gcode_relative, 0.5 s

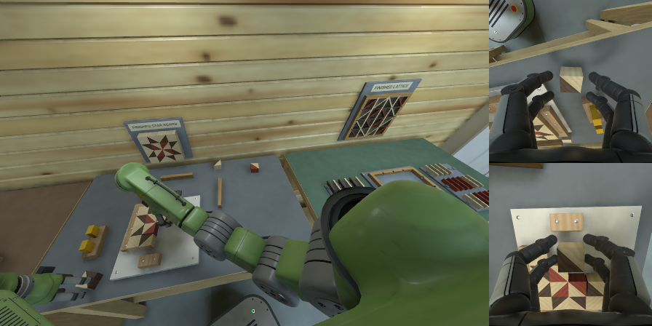R 529 37 103, -7 -20 -98, -94 34 0, 39, tips 18 -27 146, 18 27 146, -18 29 147, -18 -28 147. L 466 383 70, 17 -12 -98, 58 82 0, 54, tips 18 35 147, 18 -35 147, -18 -35 146, -18 35 147. Base. Camera 104 -39 720, 62 -36 -70, -50 -86 0

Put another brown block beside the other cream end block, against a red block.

T1 G91 G1 X1.9 Y2.7 Z-27.1 A0.6 B0.2 C0.5 S39.4
T1 M100 (middle) 0.0 -1.7 -1.2
T2 G91 G1 X0.0 Y0.0 Z0.0 A0.0 B0.0 C0.0 S54.1
